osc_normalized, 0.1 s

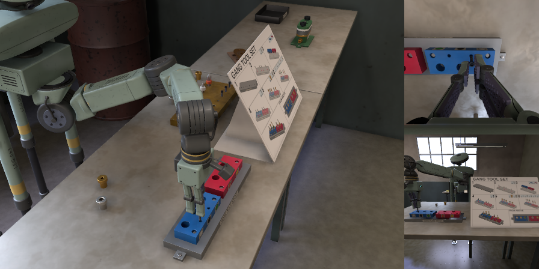R 771 -175 100, 0 0 -100, 0 -100 0, 9. Base. Camera 1067 -794 767, -34 75 -56, 91 41 -1

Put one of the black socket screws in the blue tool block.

[0.003, -0.002, -0.007, 0.000, 0.000, 0.000, 1.00, 0.000, 0.000, 0.000]
